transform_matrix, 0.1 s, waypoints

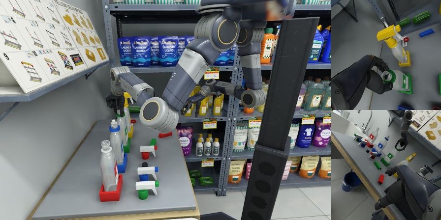R 339 -136 145, 14 32 -94, 38 86 35, 96, tips 14 -9 124, 24 102 126, 6 102 125, -10 40 66, -21 39 60. L 545 231 230, 0 -1 -100, -94 34 0, 36, tips 14 -19 125, 23 -70 126, 6 -69 125, -10 -43 56, -22 -42 50. Base. Camera -134 768 563, 55 -75 -36, -81 -59 -1
right matrix: -0.916 0.377 0.140 0.339 0.402 0.858 0.319 -0.136 0.000 0.348 -0.938 0.145; gripper: 0.096; thumb: 0.014 -0.009 0.124; index: 0.024 0.102 0.126; middle: 0.006 0.102 0.125; ring: -0.010 0.040 0.066; little: -0.021 0.039 0.060
left matrix: -0.343 -0.939 -0.004 0.545 -0.939 0.343 -0.006 0.231 0.007 0.001 -1.000 0.230; gripper: 0.036; thumb: 0.014 -0.019 0.125; index: 0.023 -0.070 0.126; middle: 0.006 -0.069 0.125; ring: -0.010 -0.043 0.056; little: -0.022 -0.042 0.050
base: 0.000 0.000 0.000

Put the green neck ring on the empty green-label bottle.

right matrix: -0.915 0.377 0.144 0.340 0.404 0.858 0.317 -0.136 -0.004 0.348 -0.937 0.145; thumb: 0.015 -0.009 0.124; index: 0.024 0.103 0.125
left matrix: -0.343 -0.939 -0.004 0.545 -0.939 0.343 -0.006 0.231 0.007 0.001 -1.000 0.232; gripper: 0.022; thumb: 0.013 -0.019 0.125; index: 0.023 -0.069 0.126; middle: 0.006 -0.068 0.125; ring: -0.010 -0.042 0.056; little: -0.021 -0.041 0.051
base: 0.001 0.000 -0.001
